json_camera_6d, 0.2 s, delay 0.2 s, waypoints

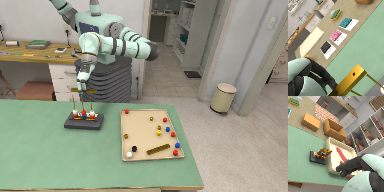R -506 -472 785, -9 84 53, -56 40 -73, 81, tips 13 -10 103, 18 89 104, 3 90 105. L -241 -15 687, -9 84 53, 1 -54 84, 5, tips 15 -26 90, 15 -51 91, 5 -37 53. Base. Camera 536, 9 -84 -53
{"right": {"position": [-0.506, -0.472, 0.785], "rotation": [0.824, 0.360, -0.437, -0.560, 0.398, -0.727], "gripper": 0.081, "thumb": [0.013, -0.010, 0.103], "index": [0.018, 0.089, 0.104], "middle": [0.003, 0.090, 0.105]}, "left": {"position": [-0.241, -0.015, 0.687], "rotation": [-0.996, -0.081, -0.034, 0.015, -0.535, 0.844], "gripper": 0.005, "thumb": [0.015, -0.026, 0.090], "index": [0.015, -0.051, 0.091], "middle": [0.005, -0.037, 0.053]}, "base": [0.000, 0.000, 0.000]}

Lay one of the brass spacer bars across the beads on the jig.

{"right": {"position": [-0.506, -0.473, 0.786], "rotation": [0.825, 0.360, -0.437, -0.559, 0.402, -0.725], "gripper": 0.081, "thumb": [0.013, -0.010, 0.103], "index": [0.018, 0.089, 0.104], "middle": [0.003, 0.090, 0.105]}, "left": {"position": [-0.251, -0.012, 0.686], "rotation": [-0.996, -0.076, -0.040, 0.006, -0.530, 0.848], "gripper": 0.000, "thumb": [0.015, -0.032, 0.087], "index": [0.016, -0.044, 0.088], "middle": [0.005, -0.036, 0.054]}, "base": [0.000, 0.000, 0.000]}
